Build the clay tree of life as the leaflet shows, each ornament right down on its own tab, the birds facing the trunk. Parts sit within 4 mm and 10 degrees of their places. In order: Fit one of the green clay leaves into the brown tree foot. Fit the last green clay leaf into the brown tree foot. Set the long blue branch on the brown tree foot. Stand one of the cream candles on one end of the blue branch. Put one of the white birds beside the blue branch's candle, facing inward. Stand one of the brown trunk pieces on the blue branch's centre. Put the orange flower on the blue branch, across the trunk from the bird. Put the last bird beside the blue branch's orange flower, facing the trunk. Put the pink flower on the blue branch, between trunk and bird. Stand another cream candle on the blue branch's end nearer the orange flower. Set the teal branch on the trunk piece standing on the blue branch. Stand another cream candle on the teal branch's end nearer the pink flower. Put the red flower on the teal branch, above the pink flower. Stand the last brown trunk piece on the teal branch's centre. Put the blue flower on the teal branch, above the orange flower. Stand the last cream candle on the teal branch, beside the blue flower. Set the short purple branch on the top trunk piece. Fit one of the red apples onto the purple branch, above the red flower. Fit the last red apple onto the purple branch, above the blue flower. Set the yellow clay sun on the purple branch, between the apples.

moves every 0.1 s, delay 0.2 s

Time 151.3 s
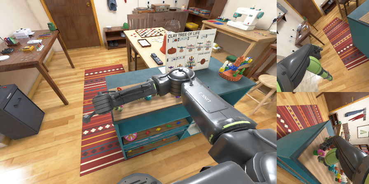C544 R472624345540589522452500588027t515526624i524568625m506568625r490540566l479539560e539565331 L379569286500600500531500405096t515512623i521394624m504394625r487393622l472396602e372553196

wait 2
Rt500504500i500495500m500495500
hold
Rt500504500i500495500m500494500
Rt500503500i500495500m500494500
Rt500503500i500495500m500494500
Rt500503501i500495500m500494500
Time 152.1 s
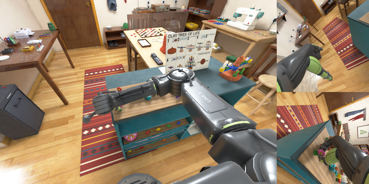C544 R472624345540589522452500588018t515530624i524562625m506562626r490540566l479539560e539566331 L379569286500600500531500405096t515512623i521394624m504394625r487393622l472396602e372553196

Rt500503501i500495500m500494500
Rt500504500i500495500m500494500
Rt500506500i500494500m500495500
Rt500505498i499498499m500498498
Rt501511497i499496498m500496497r500500498l500500498
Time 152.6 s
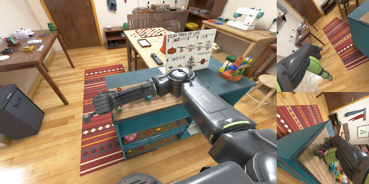C544 R472624345540589522452500588006t515533625i524555626m506553626r490540566l479539560e539566331 L379569286500600500531500405096t515512623i521394624m504394625r487393622l472396602e372553196

Rt502517494i498494497m499494496r500500497l501500497
Rt502518494i498493497m499492496r500500497
Ri498492497m499491496r500500497l501501497
Rr500500497
Rr500500497l500500498
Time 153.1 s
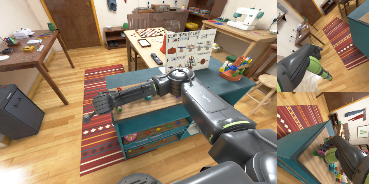C544 R472624345540589522452500588004t515535624i524555625m506553625r490540563l479539557e539566331 L379569286500600500531500405096t515512623i521394624m504394625r487393622l472396602e372553196

Rr500500497l500500498
R501491499
R501477499r500501497l500501498e500485502
R501466499
R501460499
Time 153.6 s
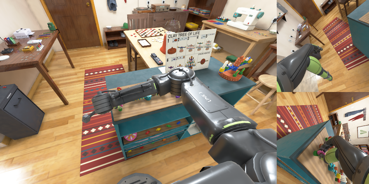C544 R472621345540589522452500587004t515535625i524555625m506553626r490540559l479540553e539565331 L379569286500600500531500405096t515512623i521394624m504394625r487393622l472396602e372553196

R501461499t501517494r499501499l500501498
R501466499
R502476499
R502489499r500501499
hold
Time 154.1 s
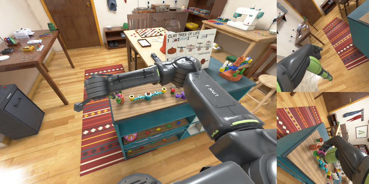C544 R472602345539589522451500587004t515535624i524555625m506553626r490542557l478542551e540555332 L379569286500600500531500405096t515512623i521394624m504394625r487393622l472396602e372553196

hold
hold
B500495500
B500487500
B500477500
B500468500
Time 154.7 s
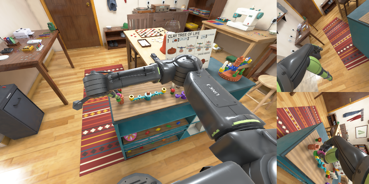C544 R473601345540589522452500588004t515535624i524555625m506553626r490542556l478542551e540554332 L379569286500600500531500405096t515512623i521394624m504394625r487393622l472396602e372553196

B501459501
B501452501
B501445501
R500499499 B500440501
B500436501
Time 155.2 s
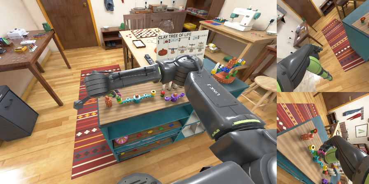C544 R473601345540589522452500588004t515535624i524555625m506553626r490542556l478542551e538554331 L379569286500600500531500405096t515512623i521394624m504394625r487393622l472396602e369553195

B501433500
B501431501
B501431501
B501433501
B501435501
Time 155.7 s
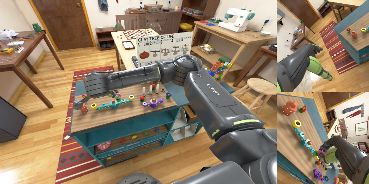C544 R472601345540589522452500588004t515535624i524555625m506553626r490542556l478542551e536554331 L379569286500600500531500405096t515512623i521394624m504394625r487393622l472396602e368553195

B500438501
B500443500
B501448500
B501455501
B500464501
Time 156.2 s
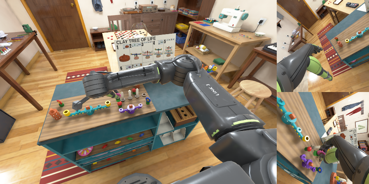C544 R472601344540589522452500588004t515535624i524555625m506553626r490542556l478542551e536554331 L378569286500600500531500405096t515512623i521394624m504394625r487393622l472396602e368553194

B500473500
B500482500
B500492500
hold
hold
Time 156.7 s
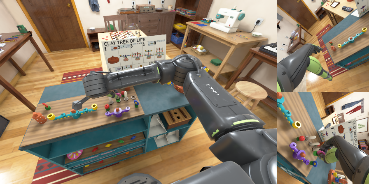C544 R472601344539589522452500587004t515535624i524555625m506553626r490542556l478542551e538554332 L378569286500600500531500405096t515512623i521394624m504394625r487393622l472396602e370553195

hold
hold
hold
R518494508
R535488516500501500500
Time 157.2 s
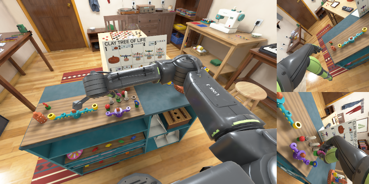C544 R472601345540589522452500588004t515535624i524555625m506553626r490542556l478542551e540554332 L379569286500600500531500405096t515512623i521394624m504394625r487393622l472396602e372553196

R548484522 L501499499
R554483525500501500500e556490498
R556482527500502500500e556489493 Le500500499
R556481527500502500500e553492489
R557483526499502500500e552496485
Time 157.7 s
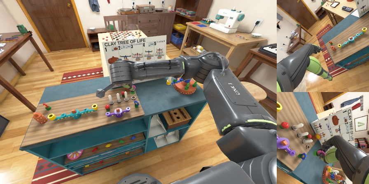C544 R496594357540589522453499589004t515535624i524555625m506553626r490542556l478542551e565550332 L378570286500600500531500405096t515512623i521394624m504394625r487393622l472396602e372553195

R557479527e551493481
R557482527500501500500e546495479
R556482527500502500500e541496478
R556482527
R556482526501502500500
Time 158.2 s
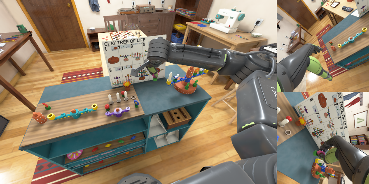C544 R523585371540589520456500590004t515535624i524555625m506553626r490542556l478542551e587548324 L378569286500600500531500405096t515512623i521394624m504394625r487393622l472396602e371553195

R557482527
R557484527500501500500
R557490527500501500500
R555500526500502500500
R542517520e513505487
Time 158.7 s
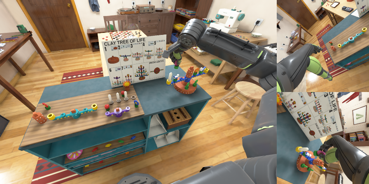C544 R553576386541589519458500591004t515535624i524555625m506553626r490542556l478542551e604547313 L378569286500600500531500405096t515512623i521394624m504394625r487393622l472396602e371553195

R526532513
R512536506501500500500
R503533501
R500523499
R500515499
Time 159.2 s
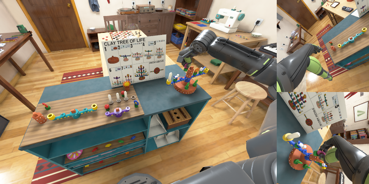C544 R569589394541589518460500591004t515535624i524555625m506553626r490542556l478542551e609551307 L378569286500600500531500405096t515512623i521394624m504394625r487393622l472396602e371553195

R500508499
R500505499
R500503500
R500502500
R500501499
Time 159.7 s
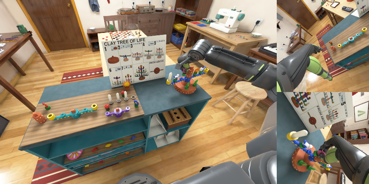C544 R569596394541589518459500591004t515535624i524555625m506553626r490542556l478542551e610554306 L378569286500600500531500405096t515512623i521394624m504394625r487393622l472396602e371553195

R500501499
hold
R500500500
hold
hold
R500499499
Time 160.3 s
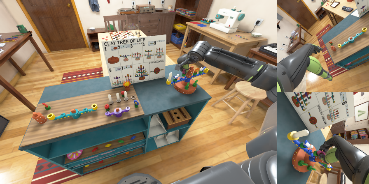C544 R569597395541589518460500591004t515535624i524555625m506553626r490542556l478542551e610554307 L378569286500600500531500405096t515512623i521394624m504394625r487393622l472396602e371553195

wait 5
R499499499
hold
hold
hold
R497500497500494500500
R494501494501489500500
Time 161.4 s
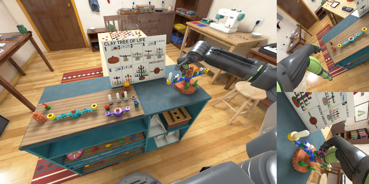C544 R569597394541589518460500591004t515535624i524555625m506553626r490542556l478542551e610554307 L378569286500600500531500405096t515512623i521394624m504394625r487393622l472396602e371553195

R496501495501492500500
hold
R500499500500499501500
hold
hold
